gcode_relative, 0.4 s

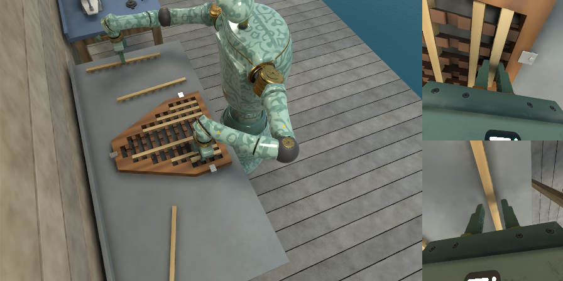R 605 -366 40, 0 0 -100, -4 -100 0, 33. L 419 353 54, 7 0 -100, 0 100 0, 15. Base. Camera 593 867 1080, -20 -48 -86, -93 37 1

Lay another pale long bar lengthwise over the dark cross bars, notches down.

T1 G91 G1 X0.4 Y0.4 Z-15.8
T2 G91 G1 X-0.5 Y-0.3 Z-7.4 A-0.1 B3.3 C0.0 S0.0
